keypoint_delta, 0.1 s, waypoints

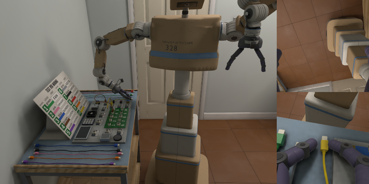R -101 753 1420, 77 64 -7, 1 -13 -99, 16, tips 0 -17 146, 0 16 146. L 467 356 912, 0 100 0, -96 0 27, 126, tips 0 75 146, 0 -74 147. Base. Camera 772, -2 45 89, 100 5 0

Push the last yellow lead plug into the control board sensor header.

R500499500500501505500500496t500499500i500502501 L499500500 B500500500
